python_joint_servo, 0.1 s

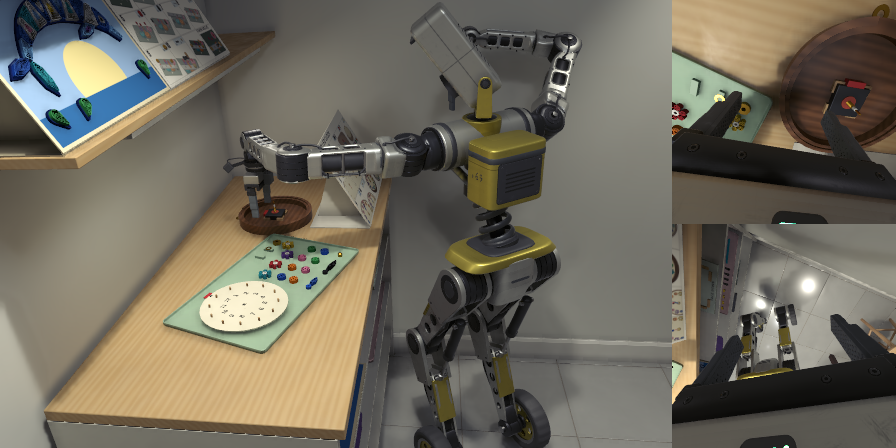R joints 138 46 -107 108 -54 98 -120, 359 -184 302, 0 0 -100, 0 -100 0, 110. L joints 114 81 -116 82 -86 88 53, 399 534 98, 0 0 -100, 80 -60 0, 100. Torso joints 387. Base. Camera -1215 955 823, 83 -34 -44, -41 -91 -7
right.servo_j([2.405, 0.800, -1.868, 1.892, -0.935, 1.703, -2.095])
right.gripper.move(0.110)
left.servo_j([1.981, 1.416, -2.029, 1.429, -1.503, 1.530, 0.922])
left.gripper.move(0.100)
torso.move(0.387)
base.move(0.000, 0.000, 0.000)

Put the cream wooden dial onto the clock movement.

left.servo_j([2.014, 1.596, -1.982, 1.488, -1.585, 1.601, 0.851])
left.gripper.move(0.101)
